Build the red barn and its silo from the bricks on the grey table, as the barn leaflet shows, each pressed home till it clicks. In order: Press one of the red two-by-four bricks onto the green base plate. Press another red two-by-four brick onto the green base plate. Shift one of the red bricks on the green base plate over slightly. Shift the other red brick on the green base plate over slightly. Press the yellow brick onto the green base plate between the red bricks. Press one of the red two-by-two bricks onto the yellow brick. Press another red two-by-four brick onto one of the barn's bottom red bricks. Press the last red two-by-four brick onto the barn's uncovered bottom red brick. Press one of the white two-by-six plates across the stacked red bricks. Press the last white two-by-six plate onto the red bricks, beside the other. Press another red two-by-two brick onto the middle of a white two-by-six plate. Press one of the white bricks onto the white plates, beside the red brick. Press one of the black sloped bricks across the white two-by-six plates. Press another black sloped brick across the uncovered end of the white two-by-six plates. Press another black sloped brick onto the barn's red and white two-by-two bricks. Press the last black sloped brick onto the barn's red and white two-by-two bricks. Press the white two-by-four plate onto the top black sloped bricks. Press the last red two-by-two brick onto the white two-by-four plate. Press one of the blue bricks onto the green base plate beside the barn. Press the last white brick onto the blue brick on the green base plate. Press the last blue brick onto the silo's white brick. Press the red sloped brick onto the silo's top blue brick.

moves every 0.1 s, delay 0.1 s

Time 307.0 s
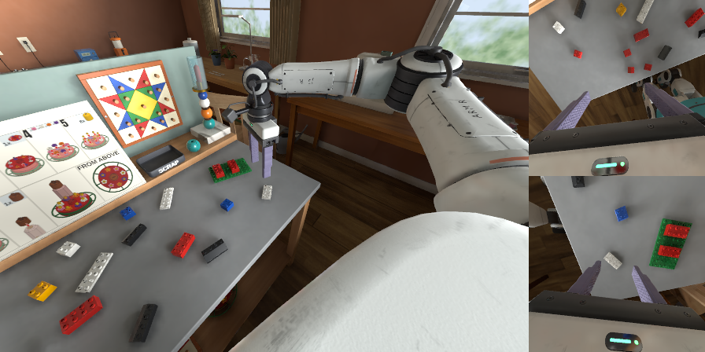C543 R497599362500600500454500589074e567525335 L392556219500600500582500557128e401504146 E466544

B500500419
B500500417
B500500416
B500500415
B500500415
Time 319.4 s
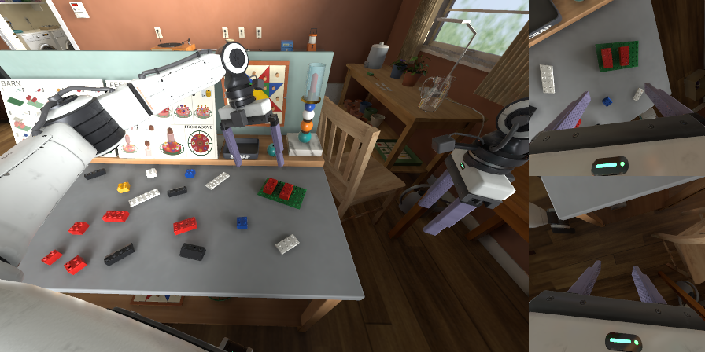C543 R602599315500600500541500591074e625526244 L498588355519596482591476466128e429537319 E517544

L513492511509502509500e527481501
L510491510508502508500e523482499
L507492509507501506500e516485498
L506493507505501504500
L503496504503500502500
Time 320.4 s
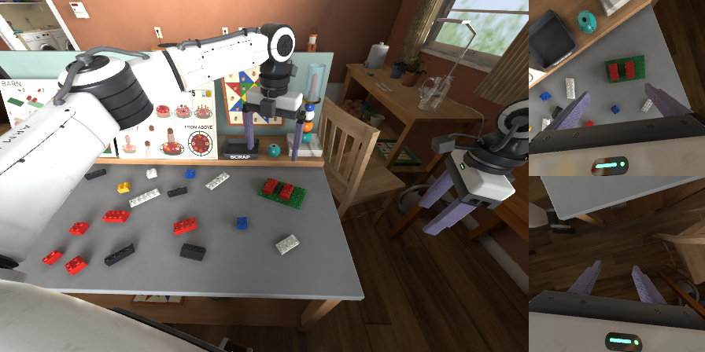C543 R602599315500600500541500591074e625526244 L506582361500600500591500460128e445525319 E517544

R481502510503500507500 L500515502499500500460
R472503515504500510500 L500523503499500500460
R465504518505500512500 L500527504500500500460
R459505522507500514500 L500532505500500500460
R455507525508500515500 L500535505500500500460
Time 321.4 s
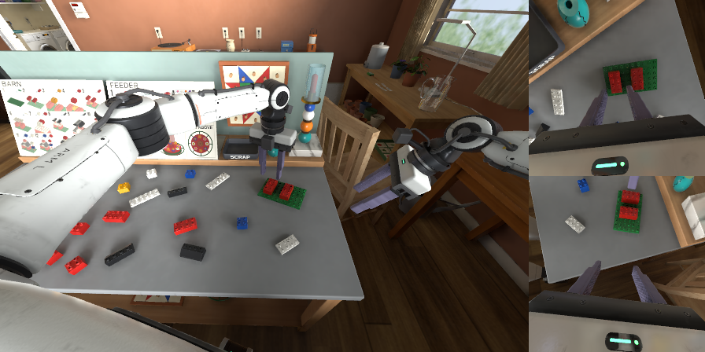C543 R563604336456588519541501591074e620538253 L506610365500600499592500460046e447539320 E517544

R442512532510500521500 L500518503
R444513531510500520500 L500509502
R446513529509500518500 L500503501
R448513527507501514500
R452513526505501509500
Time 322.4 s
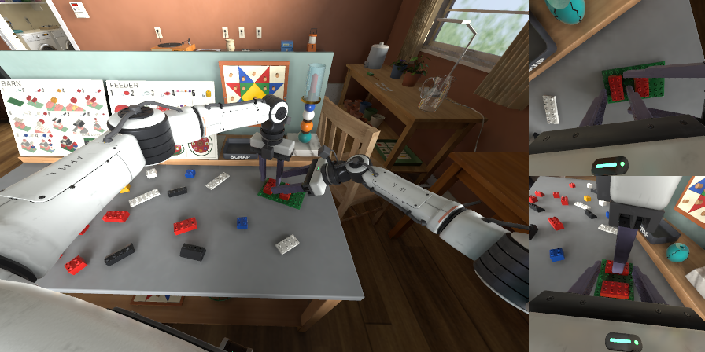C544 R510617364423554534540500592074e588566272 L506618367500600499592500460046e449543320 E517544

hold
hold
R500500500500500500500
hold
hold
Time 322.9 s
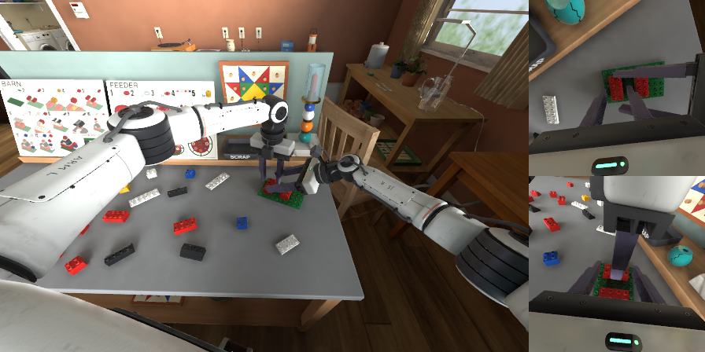C543 R507618366423554534541500591074e585566274 L506618367500600499592500460046e448543320 E517544

R499505501 L500505500
R499510501 L500510501
R498511501 L500513501
R499510501 L500512500501500499500
R499508500 L500510500
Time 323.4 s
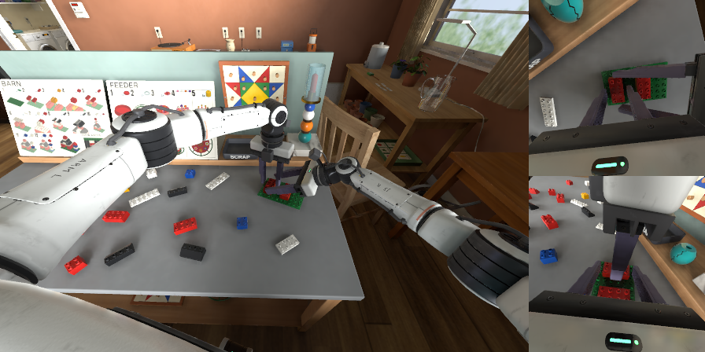C544 R507621366423554534541500591074e582568274 L506622367500600499592500460046e449545319 E517544

R500506500 L499507500
R500506500 L500504500
R500507500 L500503500
R500511500
R500514500
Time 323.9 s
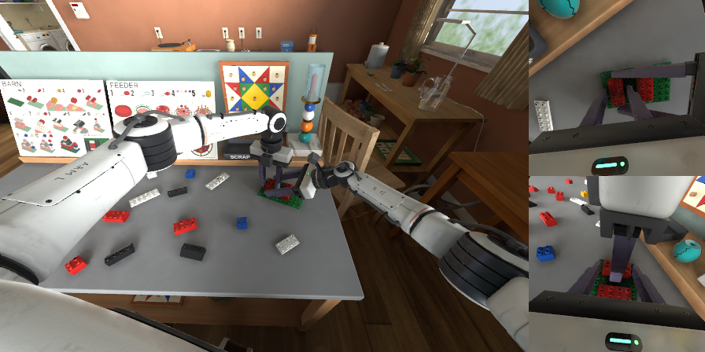C543 R506624367423553534541500591074e580569274 L506625367500600500592500460046e448547319 E517544

R501515499 L501501501500500500460
L501501501500500500460
L500501501499500500460
hold
L496501503500499501469
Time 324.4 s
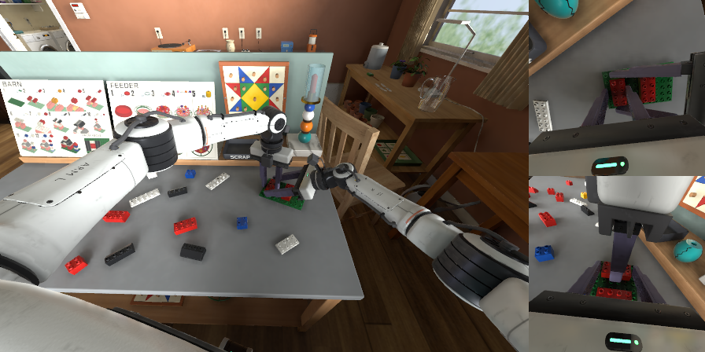C543 R505624367422552535540500591074e579570275 L507626367501600500591499459031e449547320 E517544

hold
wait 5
R502514499 L498501501
R502516499 L499500500
R502518499 L500499500
R501520499 L500497500500500501500
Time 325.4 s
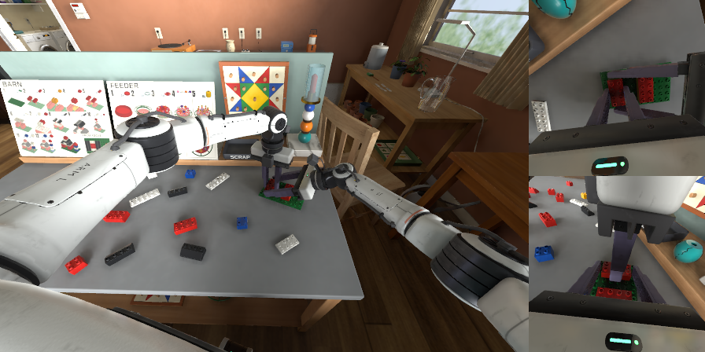C543 R505624368422552534540500592074e578571275 L507626367501600500592499460030e449547320 E517544

L500495500
L500493500
L500491500
L501489500
L501488500
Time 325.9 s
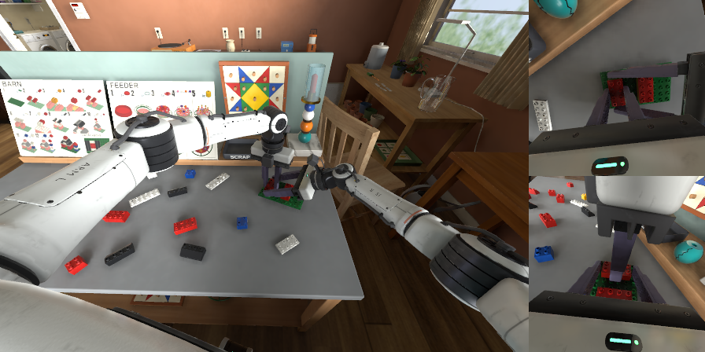C543 R505624367421551534540500592074e578571274 L506625367500600501592500460030e449547319 E517544

R503521499498500496500 L502487500
L501492500
L500499501
L499501502
hold
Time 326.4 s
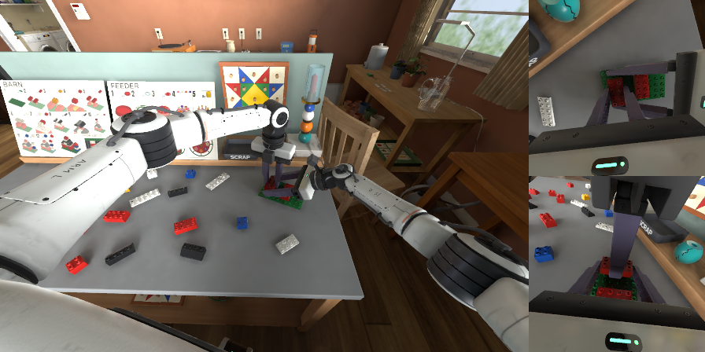C543 R505625368421551534540500592074e577571275 L507621367500600500592500460030e449545320 E517544

hold
L500502502
hold
hold
L500503503
L501504504
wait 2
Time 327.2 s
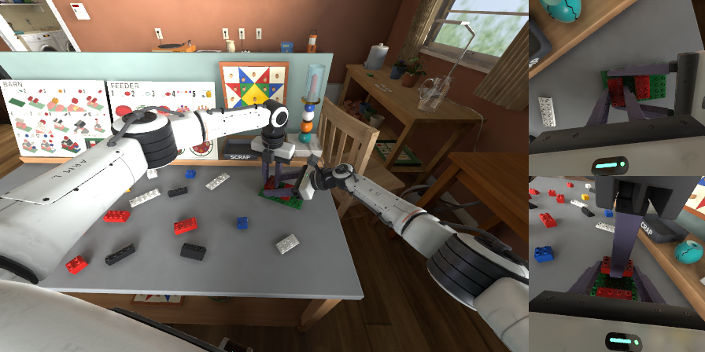C543 R505625368421551534540500592074e577571275 L507621367500600500592500460030e449545320 E517544

hold
R503513498 L499502502
R503506499 L497502503
R502498499 L495502503
R502491499 L494501503
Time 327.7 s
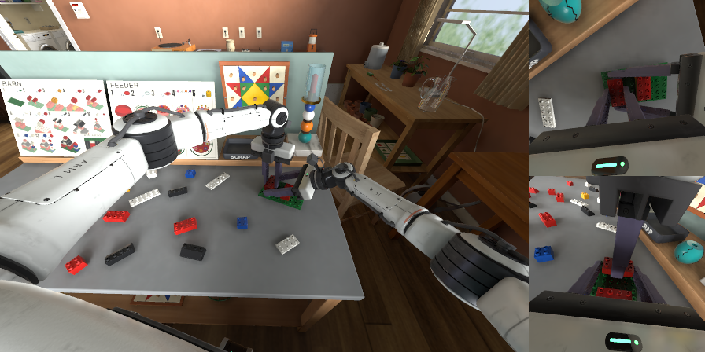C543 R505624367422552534540500592074e578570275 L506622367500600500592500460030e449545319 E517544

R507489497 L493502503
R516493493 L492504503
R525497489 L495505502
R528499487e528497488 L498503501
R524501489
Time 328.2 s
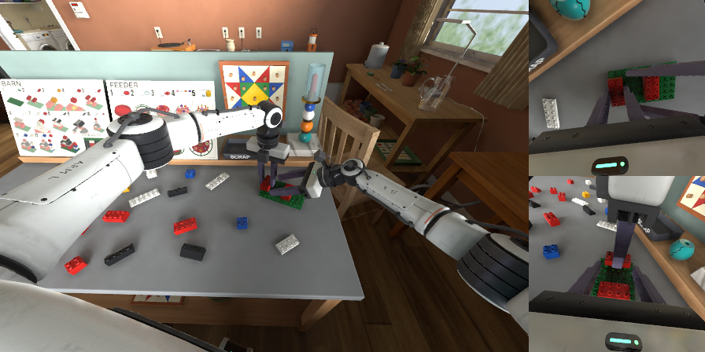C544 R512621364423554534540500591074e587568272 L503623368500600500592500460030e447546319 E517544

R517502492 L499501500
R508502495
hold
hold
hold
hold
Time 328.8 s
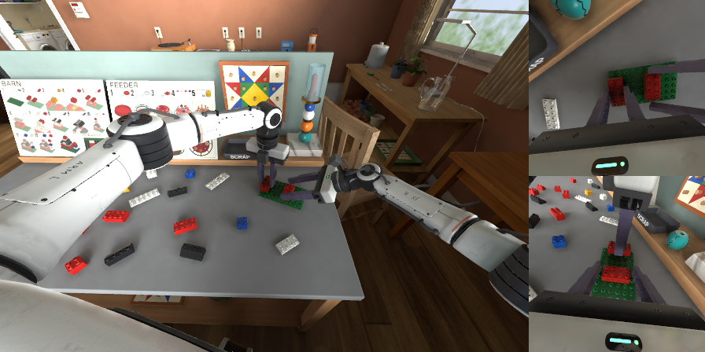C543 R519621361423554534540500592074e594567268 L503623368500600500592500460030e446546319 E517544

hold
L500499499
L500498498
L500499499
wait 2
L501501500
L502502500
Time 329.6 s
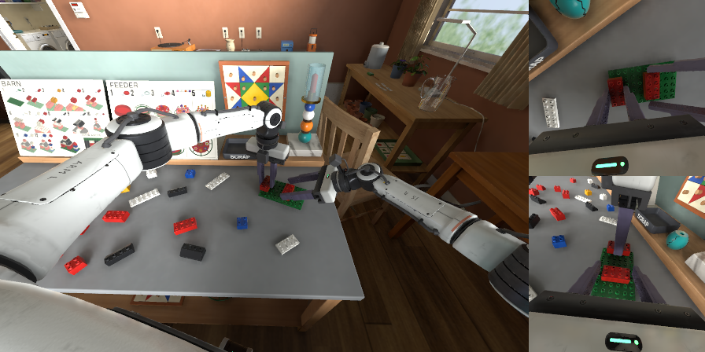C543 R519621361423554534540500592074e594567268 L503623368500600500592500460030e446546319 E517544

L501503500
L500503500e500498500
L500504500
L500504500
L500507499
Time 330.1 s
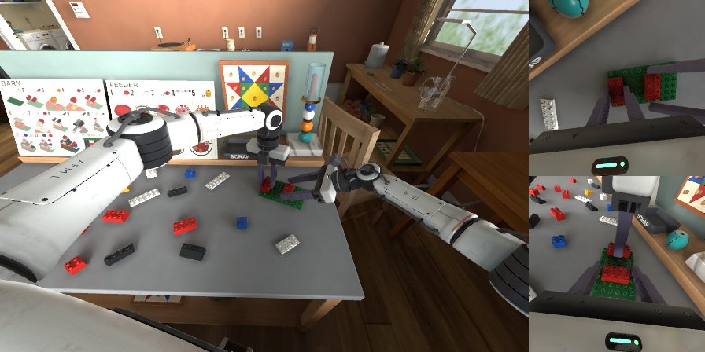C543 R519621361423554534540500592074e594567268 L503624368500600500592500460030e447545319 E517544

L500510499
L500515499
L500519499
L500518499
hold
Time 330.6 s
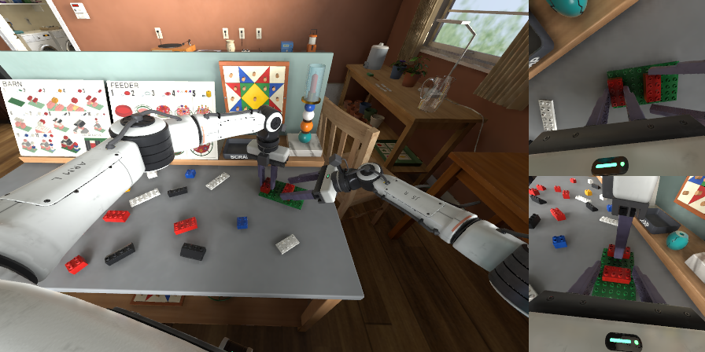C543 R519621361423554534540500592074e594568269 L503625369500600501592500460030e447546320 E517544

hold
R501502502 L500509499
L500502499499500500511
L500500499
hold
hold
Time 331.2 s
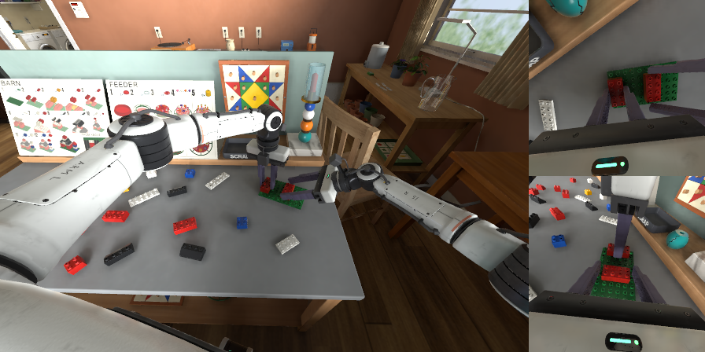C544 R519621361423554534540500592074e594567268 L503625368500600500592500460030e446546319 E517544

L500500500
hold
L500498500
R501502500 L500492500
R501504500 L501484501
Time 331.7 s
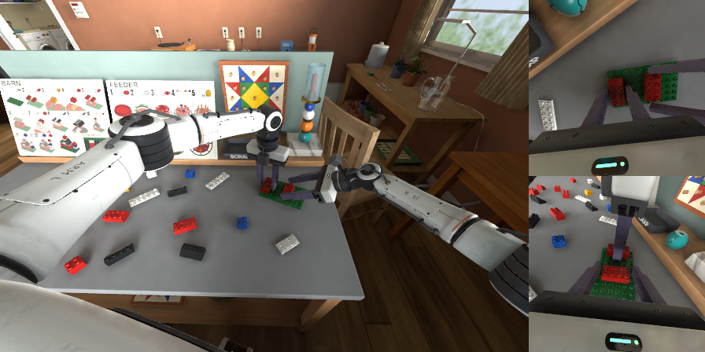C543 R520621361423554534540500592074e594567268 L503625368500600500592500460041e447546319 E517544

R501504499 L503482500
R500504499 L508485497500500500505
R500505500 L519490491
R500505500 L529493487e520494498
R500505500 L534499485e526496497
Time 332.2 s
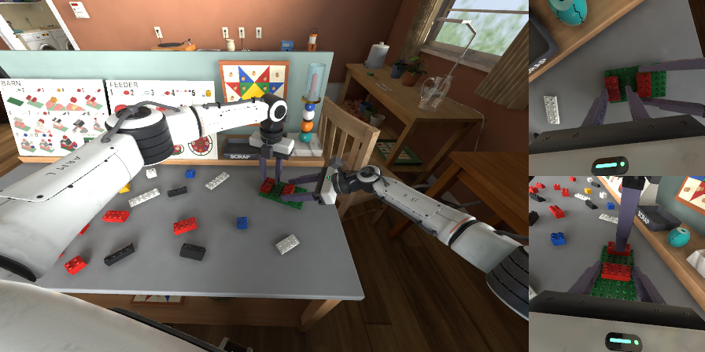C543 R520623361423554534540500592074e594569268 L507617366500600500592500460041e449543320 E517544

R500505500 L533503485
R500506500 L523509489
R501507499 L512512495
R501509499 L504515499
R501511499 L502514500
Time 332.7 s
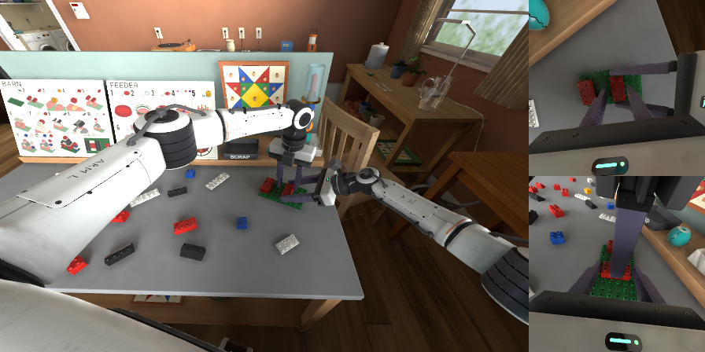C543 R520624361423553534540500592074e593570268 L521620360500600500592500460046e460544318 E517544

R502513499 L501512500
R502515499 L500509501
R502517499 L499506502
R502518499 L500504502
R502519499
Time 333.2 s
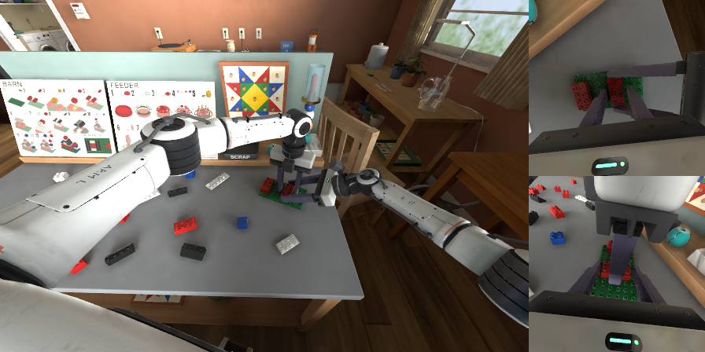C543 R520624361422552534540500592074e592571269 L521625360500600500592500460046e461547318 E517544

hold
L500502501500500500460
L500502501500500500460
L500501502500500500460
L500501502499500500461
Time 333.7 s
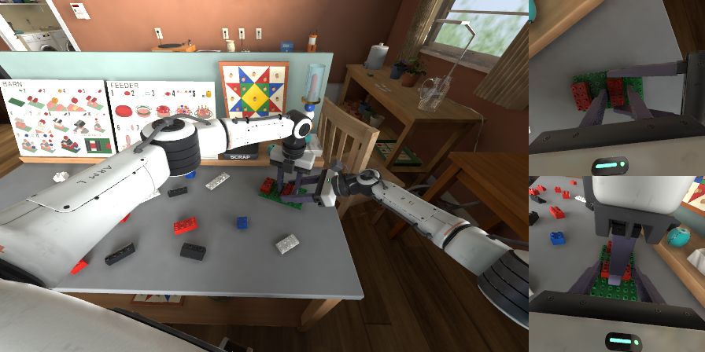C543 R520624361421551534540500592074e592571269 L521625360500600500592500460038e460547318 E517544

hold
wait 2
L500499502
L501497502
L501495502
L501493501
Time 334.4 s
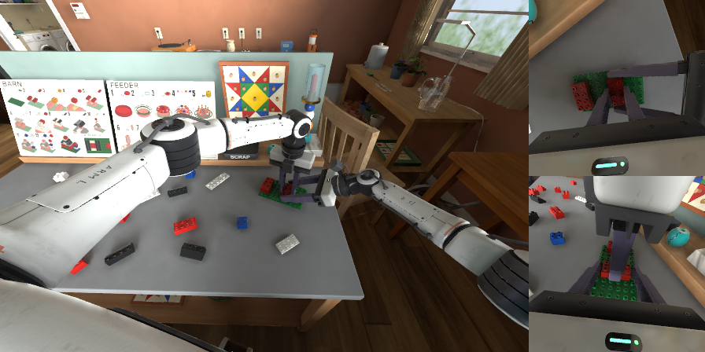C543 R520624361421551534540500592074e592571268 L521625360500600500592500460030e460547318 E517544

L501492501
L501490500
L501488500500500500500
L501488500
L499495500
